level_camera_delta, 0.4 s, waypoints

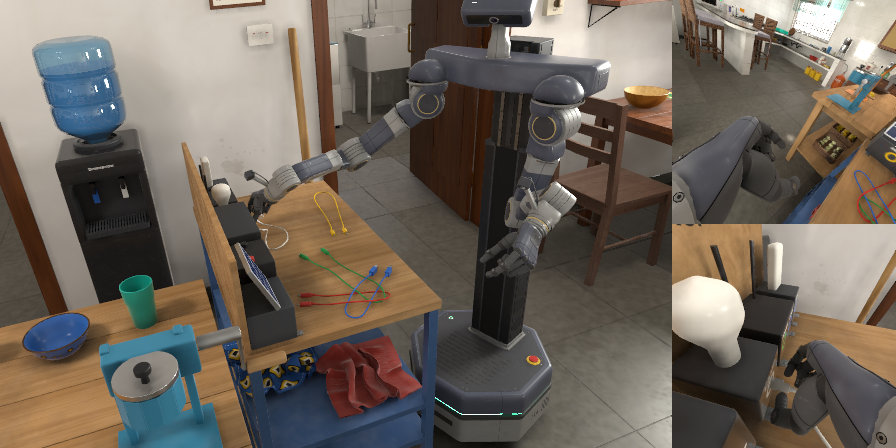R -330 770 1536, -50 86 -14, -29 0 96, 14, tips 16 26 107, 17 66 108, 6 44 67, -10 41 58, -22 40 53. L 318 670 1038, -81 58 3, 4 0 100, 29, tips 15 -18 125, 15 -81 125, 6 -44 75, -10 -41 67, -21 -39 60. Base. Camera 815, -3 46 89, 100 6 0

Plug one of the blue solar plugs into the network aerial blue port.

R544453503498491501499t501502500i500500500m500500507r500499506l501500507 L500504500500500499480t500490499i500514499m500500499r500500499l500500500
